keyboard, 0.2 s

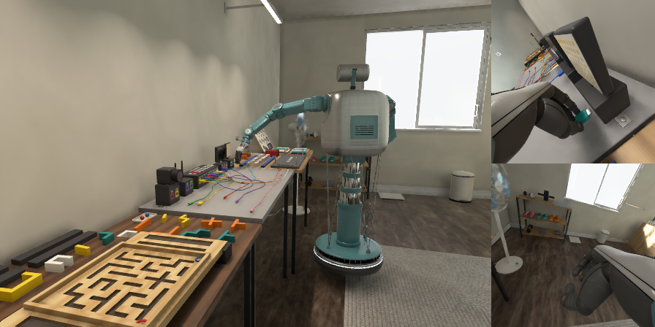R 915 248 2718, -30 90 30, 71 0 70, 9, tips 18 30 106, 18 64 108, 6 43 74. L -54 386 2241, -15 99 4, 31 1 95, 10, tips 13 -33 125, 21 -61 125, 4 -55 126. Base. Camera 436, 0 18 98, 100 0 0

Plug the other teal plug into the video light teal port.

L> r1 q1 x10 thumb 0 4 2 index 0 -3 2 middle 0 -2 1
